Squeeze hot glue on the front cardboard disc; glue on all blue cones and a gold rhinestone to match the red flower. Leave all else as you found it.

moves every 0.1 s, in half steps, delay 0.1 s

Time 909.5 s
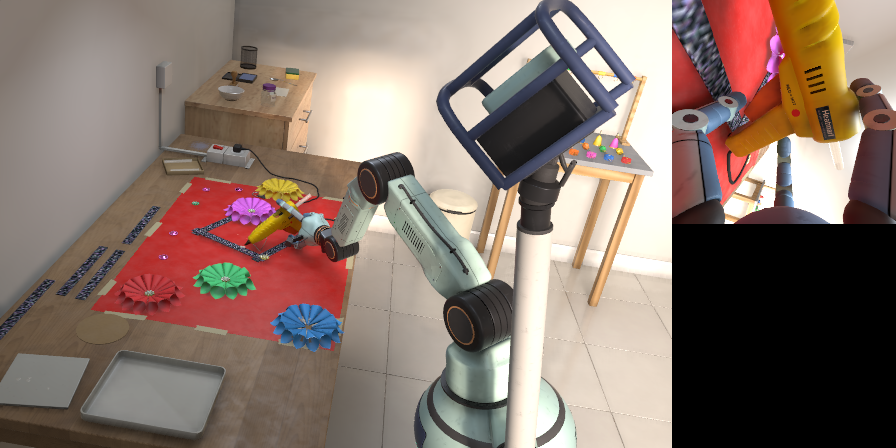C527 R500728689450519585516406531097t500445647i569540646m469518642e547644589

Ri495497500m501499494
Ri500500501m503498494
Rt500496499i501501500m504498494
Rt500496500m504498496
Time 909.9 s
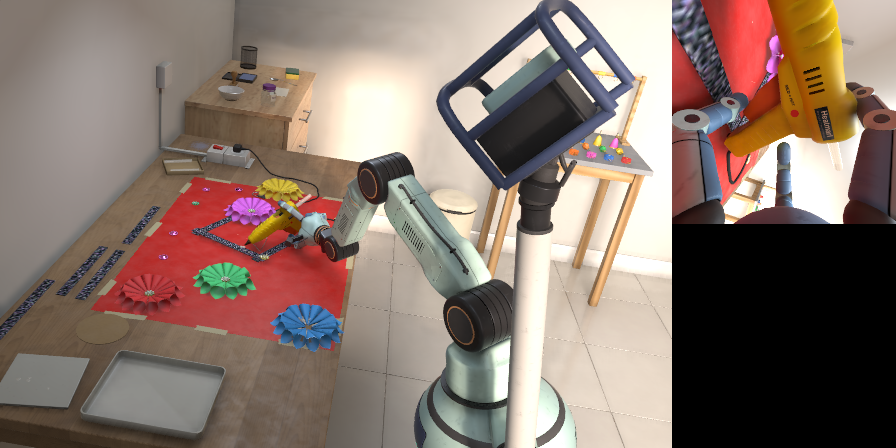C527 R500728689450519585517406531093t500447647i566538646m470517636e547644589

Rm504498498
Rt500499500m504498499
Rm504498500
Rm505497500
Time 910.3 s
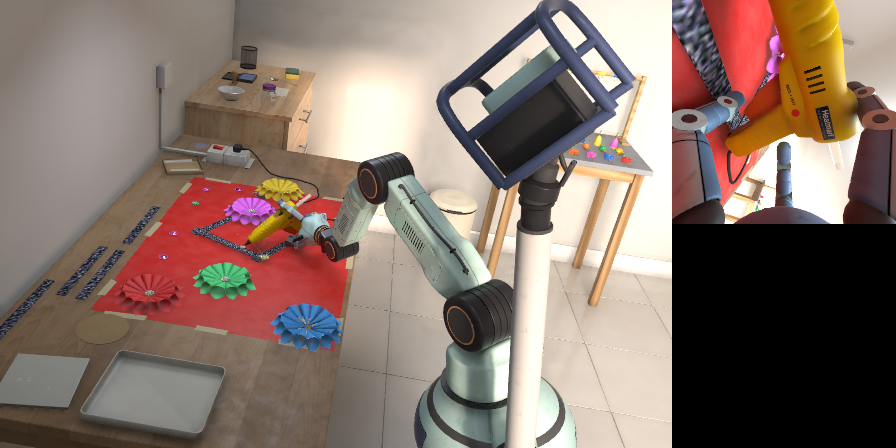C527 R500728689450519585516406531093t500443647i567539646m474515633e547644589

Rm505497500
Rm505497499
Rm505497499
Rm505497500
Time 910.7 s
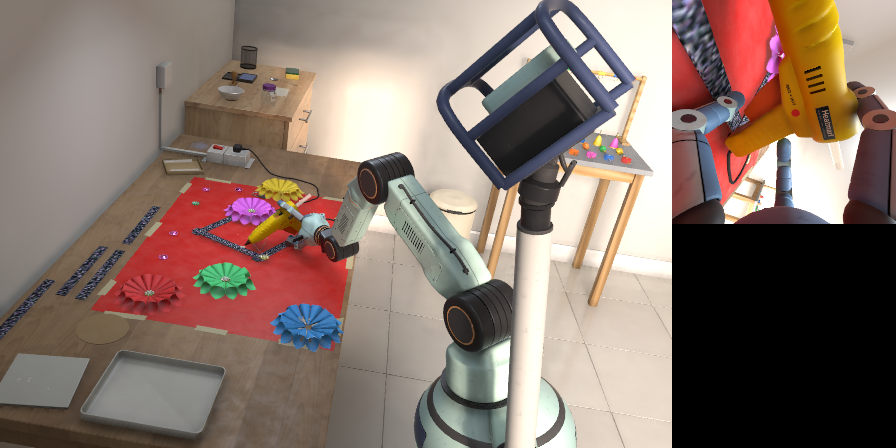C527 R500728689450519585516406531089t500443647i567539646m480512633e547644589

hold
Rt500502500i498499501m501500500
Rt500506500i493496502m503498497
Rt500510500i488493503m505497496
Rt500510499i486492503m506496495
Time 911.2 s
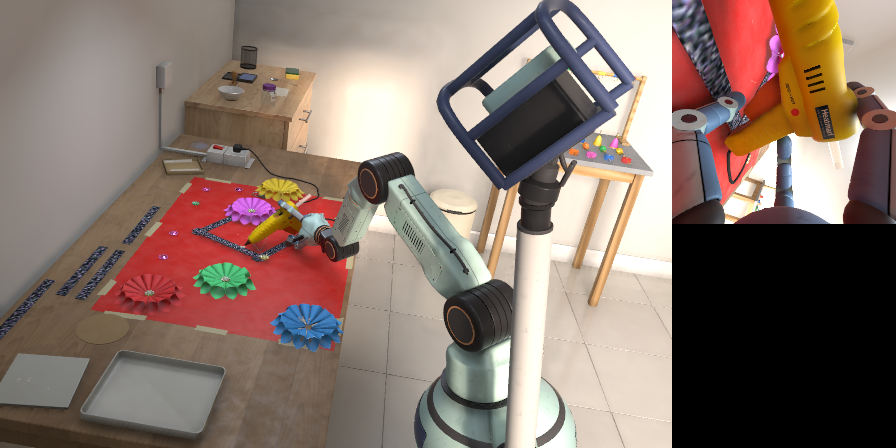C527 R500728689450519585517406531083t500446647i565538647m483510632e547644589

Rt500507500
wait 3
Rm505495497
hold
hold
R500482500
R500458500
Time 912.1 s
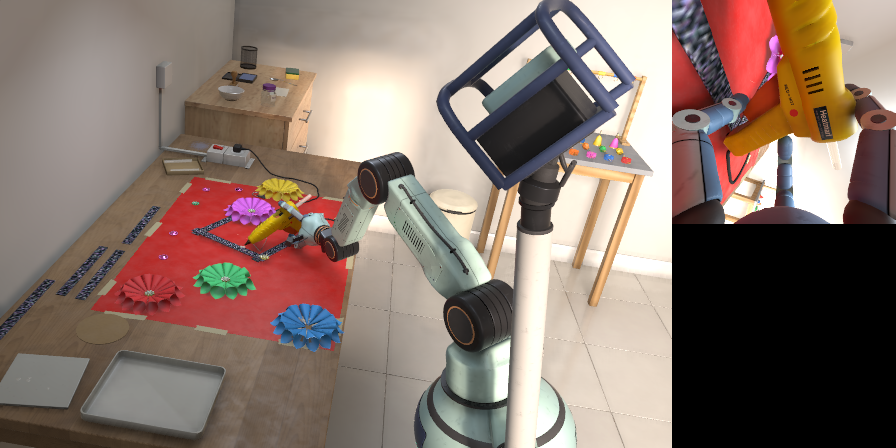C527 R500727689450519585516406531079t500447647i562535647m484510632e547643589

R504418495504496500500t500508499i491496502
R509386482508492497500i493497502m503496498
R513380456516480487500
R512394427526464478500
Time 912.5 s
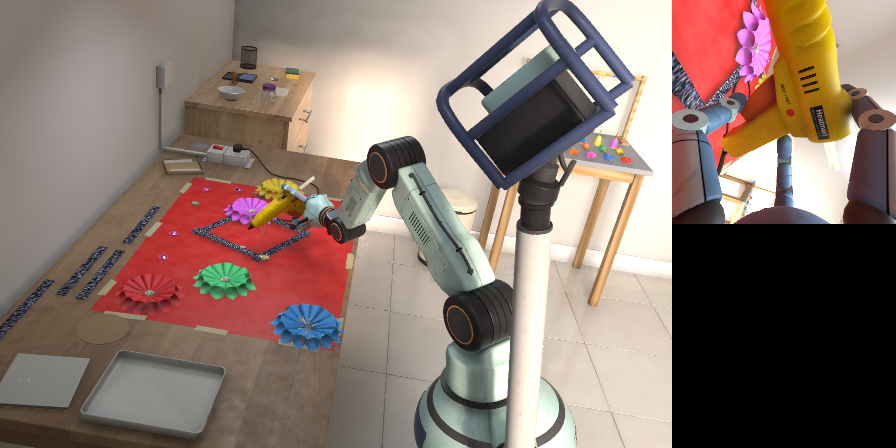C527 R502705684445516582509404525079t500446646i561535648m484510631e552626581

R506420403530452473500
R501442384532446474500
R500464371529444475500
R501480369526444478500i494497501m502495498
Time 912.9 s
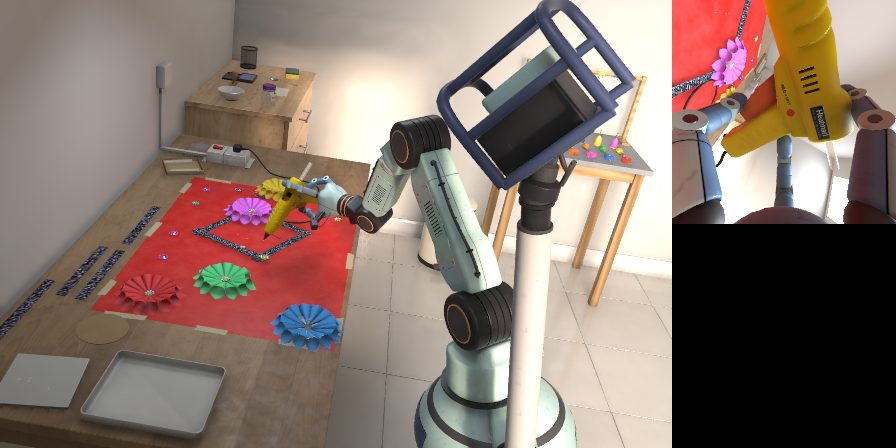C527 R502692659420514559484401501079t500446646i561535648m484510632e561612572

R503490368522444483500
R509496368520446488500
R515498366518446492500
R517498365517446494500
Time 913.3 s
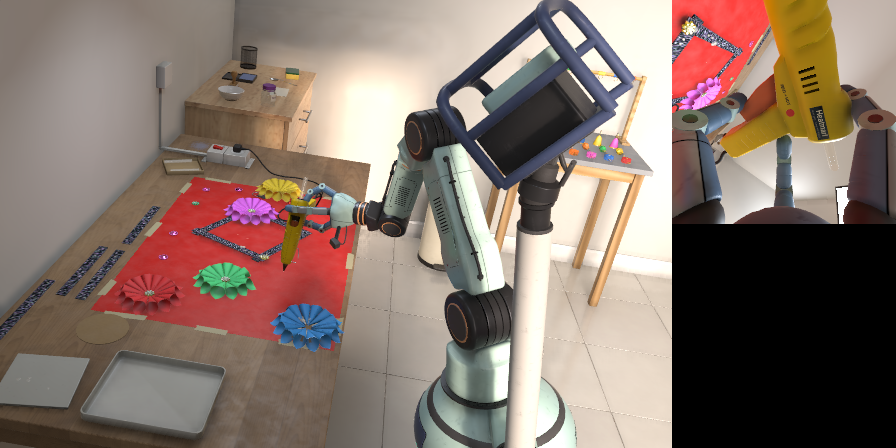C527 R503690629405516526478405477079t500446646i561535648m484509632e565606566

R522494369519448497500i496497501
R526496375519452501500
R523512399524460505500
R515532435523470507500
